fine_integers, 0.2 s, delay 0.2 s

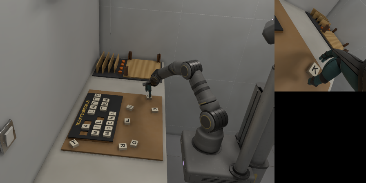R 370 -484 59, 0 0 -100, 28 -96 0, 64, tips 13 1 104, 17 77 105, 4 77 105. Base. Camera 389 966 939, 3 -86 -52, -99 -8 6
37047,-48418,5918,-31085,-4409,-68,6431,1292,54,10445,1747,7746,10531,363,7743,10513,0,0,0

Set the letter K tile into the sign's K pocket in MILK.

36578,-49097,4483,-31102,-3991,4,6416,1288,104,10444,1741,7800,10513,368,7763,10514,-3,20,0
